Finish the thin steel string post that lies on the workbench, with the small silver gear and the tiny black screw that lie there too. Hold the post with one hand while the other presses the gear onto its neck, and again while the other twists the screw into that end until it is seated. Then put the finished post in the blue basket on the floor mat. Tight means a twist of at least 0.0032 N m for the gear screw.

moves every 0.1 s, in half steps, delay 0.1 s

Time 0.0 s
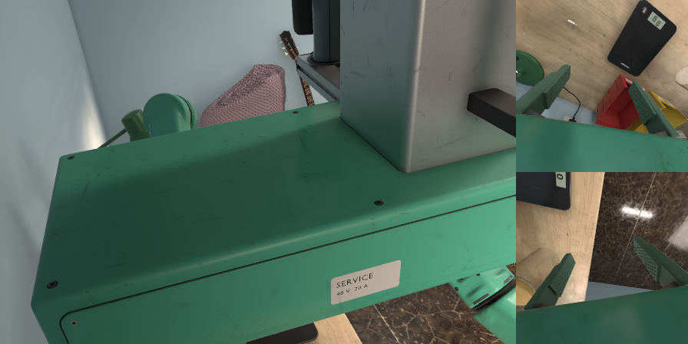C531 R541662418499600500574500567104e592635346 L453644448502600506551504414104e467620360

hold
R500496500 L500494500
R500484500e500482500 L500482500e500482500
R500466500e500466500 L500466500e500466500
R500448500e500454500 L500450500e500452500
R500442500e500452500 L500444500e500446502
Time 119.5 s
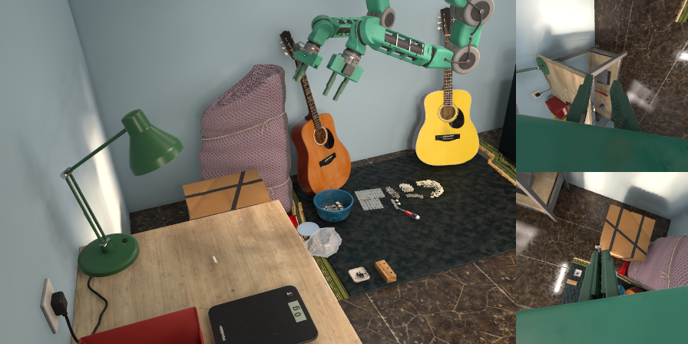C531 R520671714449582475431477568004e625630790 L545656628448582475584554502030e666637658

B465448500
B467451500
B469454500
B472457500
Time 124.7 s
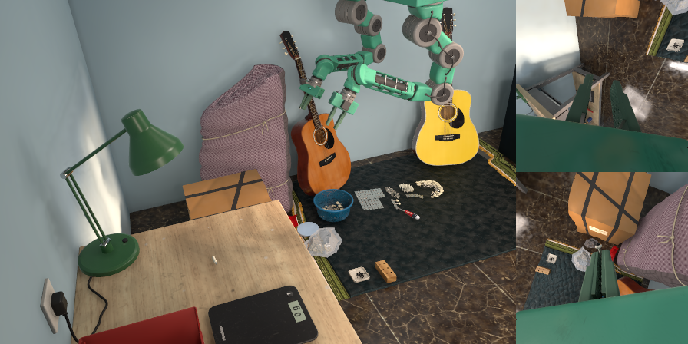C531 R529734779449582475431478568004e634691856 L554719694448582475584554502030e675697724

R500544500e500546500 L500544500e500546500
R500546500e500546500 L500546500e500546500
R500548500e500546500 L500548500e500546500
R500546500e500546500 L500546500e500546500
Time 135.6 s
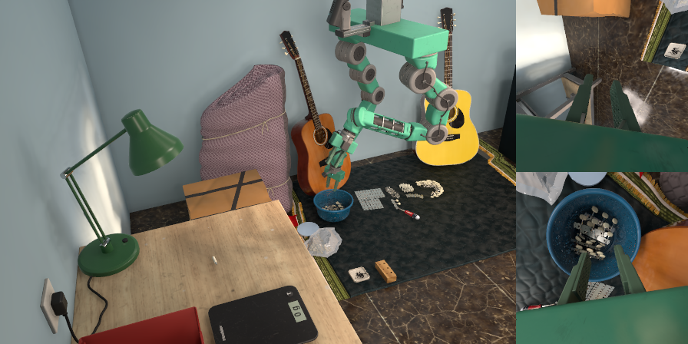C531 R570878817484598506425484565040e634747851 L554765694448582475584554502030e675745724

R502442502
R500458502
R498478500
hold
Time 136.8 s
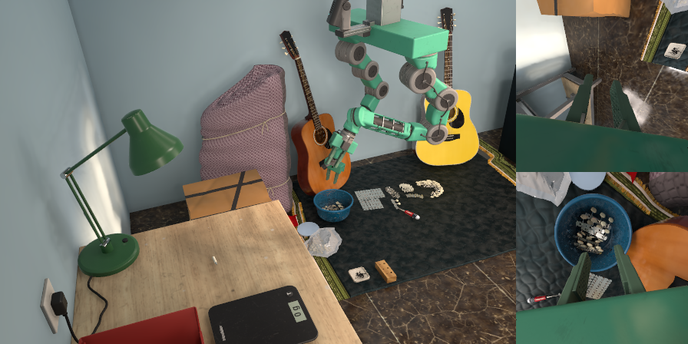C531 R570866817484598506425484565040e639742855 L554765694448582475584554502030e675745724

hold
hold
hold
hold
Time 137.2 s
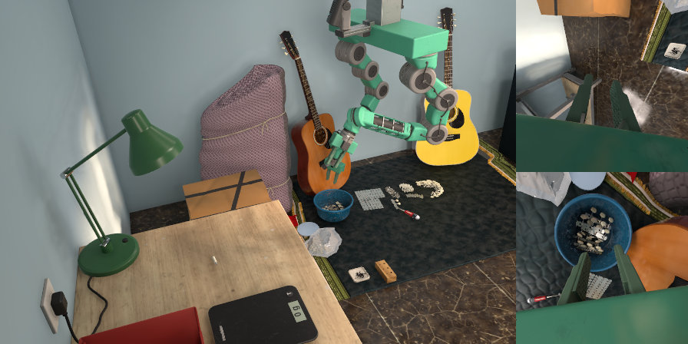C531 R570866817484598506425484565040e639742855 L554765694448582475584554502030e675745724

done
